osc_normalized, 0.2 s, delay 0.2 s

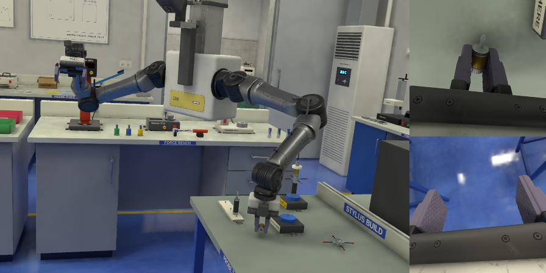R 504 -255 1203, 52 64 -57, 79 -61 4, 94. L 363 621 831, -6 -4 -100, -51 86 0, 18. Base. Camera 1478 1315 1384, -74 -64 -21, -66 75 8

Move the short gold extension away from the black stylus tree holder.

[0.000, 0.000, 0.000, 0.000, 0.000, 0.000, -1.00, 0.036, 0.011, -0.020, -0.001, 0.001, 0.225, 0.86, 0.000, 0.000, 0.000]
